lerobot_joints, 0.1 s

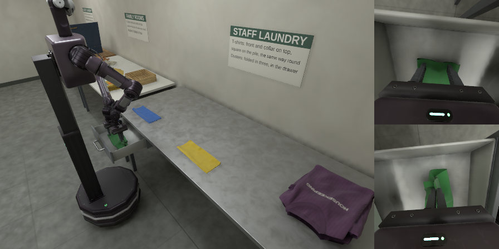R joints 47 21 -125 90 -45 -43 67, 191 -116 745, 0 -12 -99, -100 -1 0, 3. L joints 39 23 -121 80 -28 -38 50, 191 105 692, 0 0 -100, 100 1 0, 53. Torso joints 900. Base. Camera -159 -1478 1693, 49 69 -54, 80 -59 -4
{"right_j1.pos": 47.1, "right_j2.pos": 20.8, "right_j3.pos": -124.6, "right_j4.pos": 90.3, "right_j5.pos": -45.4, "right_j6.pos": -42.6, "right_j7.pos": 67.5, "right_grip.pos": 3, "left_j1.pos": 38.6, "left_j2.pos": 22.8, "left_j3.pos": -121.4, "left_j4.pos": 79.9, "left_j5.pos": -28.1, "left_j6.pos": -37.6, "left_j7.pos": 50.0, "left_grip.pos": 48, "t1.pos": 900.3, "forward.pos": 0.0, "left.pos": 0.0, "turn_left.pos": 0.0}

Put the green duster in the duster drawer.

{"right_j1.pos": 46.9, "right_j2.pos": 21.4, "right_j3.pos": -126.2, "right_j4.pos": 89.1, "right_j5.pos": -40.6, "right_j6.pos": -41.3, "right_j7.pos": 64.3, "right_grip.pos": 4, "left_j1.pos": 38.6, "left_j2.pos": 22.8, "left_j3.pos": -121.4, "left_j4.pos": 79.9, "left_j5.pos": -28.1, "left_j6.pos": -37.6, "left_j7.pos": 50.0, "left_grip.pos": 48, "t1.pos": 900.3, "forward.pos": 0.0, "left.pos": 0.1, "turn_left.pos": 0.0}
